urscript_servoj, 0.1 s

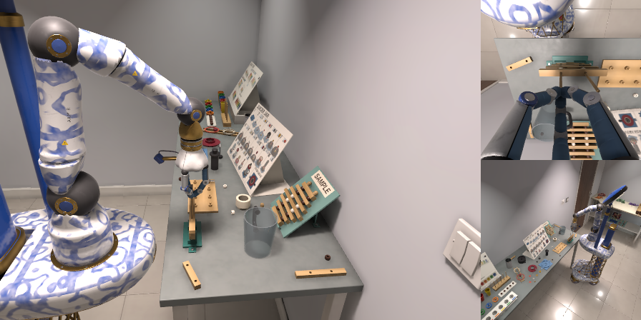R joints 0 -2 23 130 1 52 -37, 337 122 187, 0 0 -100, 50 86 0, 0, tips 0 -6 146, 5 3 145, -5 3 146. Torso joints 572. Base. Camera 340 -676 701, 15 88 -45, 99 -14 5
servoj([0.0017, -0.0311, 0.4101, 2.2672, 0.0131, 0.9043, -0.6416])
rq_move(255)
set_thumb([0.000, -0.006, 0.146])
set_index([0.005, 0.003, 0.145])
set_middle([-0.005, 0.003, 0.146])
set_torso([0.572])
set_base([0.000, 0.000, 0.0000])

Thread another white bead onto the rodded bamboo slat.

servoj([0.0015, -0.0301, 0.4104, 2.2677, 0.0125, 0.9030, -0.6407])
set_middle([-0.004, 0.002, 0.145])
set_base([0.000, 0.000, 0.0001])
